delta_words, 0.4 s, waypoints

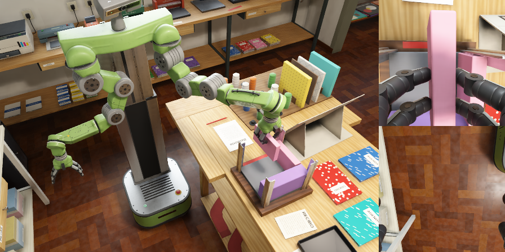R -738 1264 927, -11 99 -8, 91 14 40, 126, tips 18 -74 147, 18 74 147, -18 74 147, -18 -74 147. L 294 957 879, 7 98 20, 91 -15 39, 20, tips 18 17 146, 18 -18 146, -18 -18 145, -18 18 145. Base. Camera 2070, -4 70 71, 100 6 0

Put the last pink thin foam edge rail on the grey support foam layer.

R right 0 tipaway 0t500500500i500500500m500500500r500500500 L left 5 down 12 near 9 tipaway 0 close 15t500494498i500509497m500507498r500491496 B500500500
